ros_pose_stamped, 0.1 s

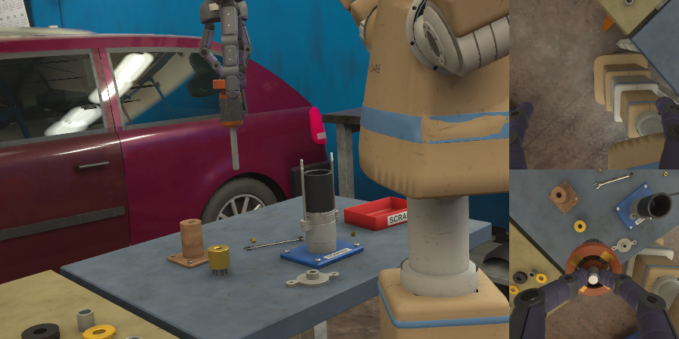R 346 -239 422, 0 0 -100, -100 -3 0, 6, tips 0 -13 145, 0 10 146. L 301 240 426, 0 0 -100, 0 -100 0, 126, tips 0 75 146, 0 -74 147. Base. Camera 250 1015 470, 5 -98 -19, -100 -3 -7
right_pose: {position: {x: 0.3457, y: -0.2392, z: 0.4215}, orientation: {x: 0.716, y: -0.698, z: -0.003, w: 0.000}}
right_gripper: {position: 0.0062}
right_thumb: {thumb_x: 0.0000, thumb_y: -0.0126, thumb_z: 0.1452}
right_index: {index_x: 0.0000, index_y: 0.0102, index_z: 0.1461}
left_pose: {position: {x: 0.3009, y: 0.2397, z: 0.4261}, orientation: {x: -1.000, y: 0.000, z: 0.000, w: 0.000}}
left_gripper: {position: 0.1261}
left_thumb: {thumb_x: 0.0000, thumb_y: 0.0746, thumb_z: 0.1460}
left_index: {index_x: 0.0000, index_y: -0.0741, index_z: 0.1465}
base: {forward: 0.0000, left: 0.0000, turn_left: 0.000}

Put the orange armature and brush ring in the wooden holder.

right_pose: {position: {x: 0.3791, y: -0.2678, z: 0.3962}, orientation: {x: 0.716, y: -0.698, z: 0.000, w: -0.001}}
right_gripper: {position: 0.0000}
right_thumb: {thumb_x: 0.0000, thumb_y: 0.0104, thumb_z: 0.1327}
right_index: {index_x: 0.0000, index_y: -0.0238, index_z: 0.1241}
left_pose: {position: {x: 0.3010, y: 0.2394, z: 0.4261}, orientation: {x: -1.000, y: 0.000, z: 0.001, w: 0.000}}
